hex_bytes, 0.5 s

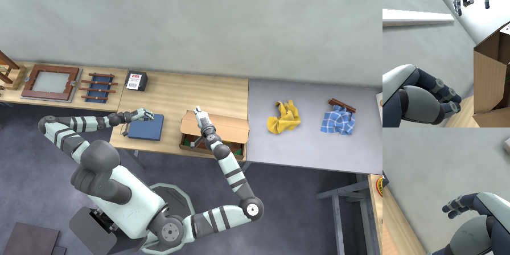R -10 1029 475, -14 88 46, -25 -48 84, 70, tips 13 -2 105, 20 80 105, 6 81 105, -8 33 56. L -266 1176 549, 70 71 4, -65 66 -38, 0, tips 13 -35 104, 20 -42 105, 5 -42 105, -8 -35 50. Base. Camera 1397, -4 92 38, 100 4 0

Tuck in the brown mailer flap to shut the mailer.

7E87F58018008008002258008008008008008008008008008008008008097F1811800800800FFF8008008008008008008008008008008008007ED8177F2
